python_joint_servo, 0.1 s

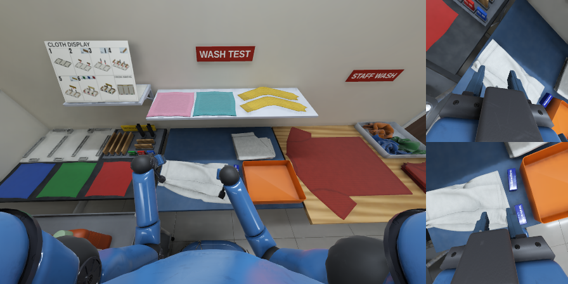R joints -29 -2 122 -15 -96 32, 460 -69 997, 46 -4 -88, -12 -99 -2, 41. L joints 10 0 126 0 -91 18, 512 290 1033, 54 10 -83, 42 -89 17, 52. Torso joints 766. Base. Head 0 50. Camera 107 0 1688, 64 0 -77, 0 -100 0
right.servo_j([-0.511, -0.036, 2.136, -0.265, -1.684, 0.554])
right.gripper.move(0.041)
left.servo_j([0.169, -0.009, 2.192, -0.004, -1.597, 0.320])
left.gripper.move(0.052)
torso.move(0.766)
base.move(0.000, 0.000, 0.000)
head.move(0.000, 0.871)

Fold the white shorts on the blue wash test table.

right.servo_j([-0.461, 0.038, 2.031, -0.193, -1.756, 0.560])
left.servo_j([0.141, 0.034, 2.145, -0.011, -1.675, 0.460])
